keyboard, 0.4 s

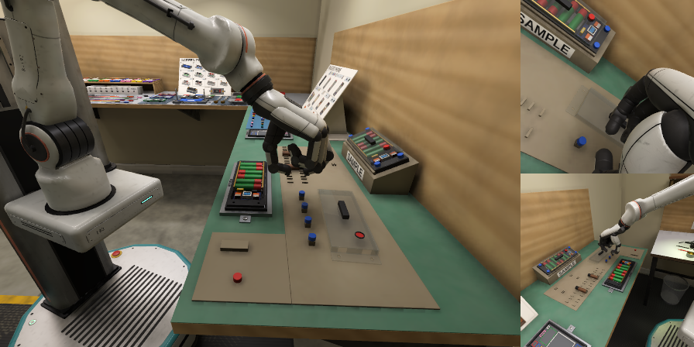R 85 249 466, 4 100 -4, 99 -5 -11, 11, tips 24 43 155, 25 90 157, 9 61 105, -14 57 94, -30 55 85. Base. Camera 1143, 0 46 89, 100 -1 0

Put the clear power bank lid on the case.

> d29 s21 i1 j1 x2 thumb 0 1 0 index -1 1 0
